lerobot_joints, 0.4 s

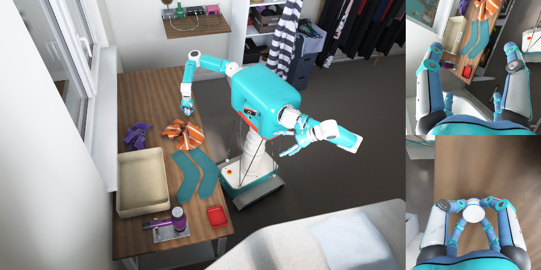R joints 53 80 -56 122 83 -82 100, 382 -345 27, -1 0 -100, 70 -72 -1, 33, tips 0 -23 123, 23 0 122, 0 24 122, -23 0 122. L joints 125 139 -79 118 -40 85 -120, 271 436 395, 55 -53 -64, -73 -68 -7, 126, tips 0 73 123, 73 0 123, 0 -73 123, -73 0 123. Torso joints 336. Base. Camera 1014 976 1382, -33 -58 -74, -87 50 0
{"right_j1.pos": 52.7, "right_j2.pos": 79.6, "right_j3.pos": -56.0, "right_j4.pos": 122.0, "right_j5.pos": 83.2, "right_j6.pos": -82.3, "right_j7.pos": 99.9, "right_grip.pos": 26, "right_thumb_x.pos": 0.0, "right_thumb_y.pos": -22.6, "right_thumb_z.pos": 122.6, "right_index_x.pos": 23.4, "right_index_y.pos": 0.0, "right_index_z.pos": 122.1, "right_middle_x.pos": 0.0, "right_middle_y.pos": 24.0, "right_middle_z.pos": 122.4, "right_ring_x.pos": -23.3, "right_ring_y.pos": 0.0, "right_ring_z.pos": 122.1, "left_j1.pos": 124.6, "left_j2.pos": 139.2, "left_j3.pos": -78.9, "left_j4.pos": 117.6, "left_j5.pos": -40.0, "left_j6.pos": 84.8, "left_j7.pos": -120.4, "left_grip.pos": 100, "left_thumb_x.pos": 0.0, "left_thumb_y.pos": 72.7, "left_thumb_z.pos": 123.1, "left_index_x.pos": 72.8, "left_index_y.pos": 0.0, "left_index_z.pos": 123.1, "left_middle_x.pos": 0.0, "left_middle_y.pos": -72.8, "left_middle_z.pos": 123.1, "left_ring_x.pos": -72.8, "left_ring_y.pos": 0.0, "left_ring_z.pos": 123.1, "t1.pos": 335.9, "forward.pos": 0.0, "left.pos": 0.0, "turn_left.pos": 0.0}

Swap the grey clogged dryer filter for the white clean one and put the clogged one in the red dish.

{"right_j1.pos": 54.3, "right_j2.pos": 82.0, "right_j3.pos": -53.9, "right_j4.pos": 125.0, "right_j5.pos": 83.9, "right_j6.pos": -83.0, "right_j7.pos": 101.5, "right_grip.pos": 15, "right_thumb_x.pos": 0.0, "right_thumb_y.pos": -10.1, "right_thumb_z.pos": 117.3, "right_index_x.pos": 5.9, "right_index_y.pos": 0.0, "right_index_z.pos": 114.7, "right_middle_x.pos": 0.0, "right_middle_y.pos": 6.0, "right_middle_z.pos": 114.8, "right_ring_x.pos": -5.8, "right_ring_y.pos": 0.0, "right_ring_z.pos": 114.7, "left_j1.pos": 124.6, "left_j2.pos": 139.3, "left_j3.pos": -79.0, "left_j4.pos": 117.6, "left_j5.pos": -40.0, "left_j6.pos": 84.8, "left_j7.pos": -120.4, "left_grip.pos": 100, "left_thumb_x.pos": 0.0, "left_thumb_y.pos": 72.7, "left_thumb_z.pos": 123.1, "left_index_x.pos": 72.8, "left_index_y.pos": 0.0, "left_index_z.pos": 123.1, "left_middle_x.pos": 0.0, "left_middle_y.pos": -72.8, "left_middle_z.pos": 123.1, "left_ring_x.pos": -72.8, "left_ring_y.pos": 0.0, "left_ring_z.pos": 123.1, "t1.pos": 335.9, "forward.pos": 0.0, "left.pos": 0.0, "turn_left.pos": 0.0}
